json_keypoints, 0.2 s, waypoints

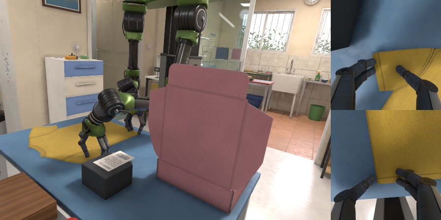R 266 80 772, 0 0 -100, 18 -98 0, 43, tips 0 -31 145, 12 30 146, -12 30 146. L 552 213 773, 0 1 -100, 50 -87 0, 43, tips 0 31 145, 12 -30 147, -12 -30 147. Base. Camera 880 909 1188, -68 -68 -28, -72 69 8
{"right": {"points": [266.6, 80.3, 892.0, 260.7, 111.4, 772.0, 272.2, 49.2, 772.0], "thumb": [0.0, -30.9, 145.5], "index": [11.5, 29.5, 146.4], "middle": [-11.5, 29.5, 146.4]}, "left": {"points": [551.5, 212.3, 892.5, 567.9, 185.6, 772.5, 536.2, 240.3, 772.6], "thumb": [0.0, 30.7, 145.2], "index": [11.5, -29.5, 146.7], "middle": [-11.5, -29.5, 146.7]}, "base": [0.0, 0.0, 0.000]}

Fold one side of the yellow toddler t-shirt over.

{"right": {"points": [266.4, 79.7, 886.9, 260.5, 111.1, 766.9, 272.1, 48.3, 766.9], "thumb": [0.0, -31.2, 145.5], "index": [11.5, 29.9, 146.5], "middle": [-11.5, 29.9, 146.5]}, "left": {"points": [551.8, 213.8, 886.3, 567.9, 185.9, 766.4, 535.4, 240.7, 766.2], "thumb": [0.0, 30.8, 145.5], "index": [11.5, -29.9, 146.8], "middle": [-11.5, -29.9, 146.8]}, "base": [0.0, -0.4, -0.001]}
